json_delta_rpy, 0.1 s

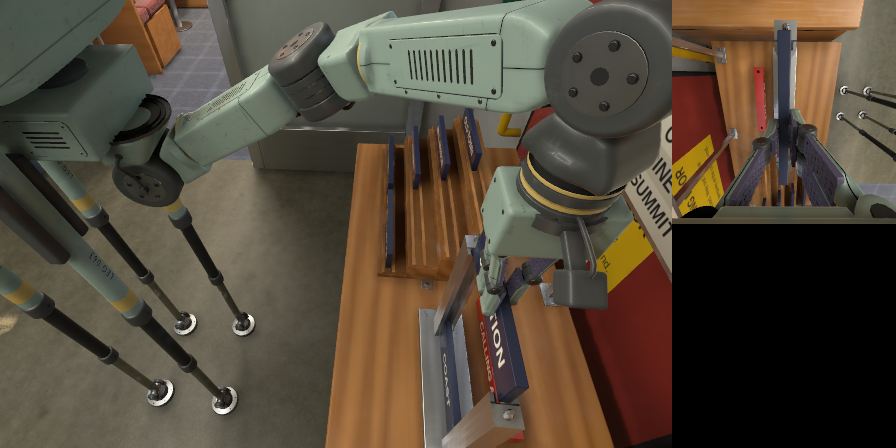R 751 -273 308, 0 0 -100, -100 3 0, 11. Base. Camera 607 -476 652, -8 64 -77, 100 7 -4

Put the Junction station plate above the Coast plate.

{"arm": {"position": {"x": 0.0, "y": -0.2, "z": -15.6}, "grip": 0.00}}
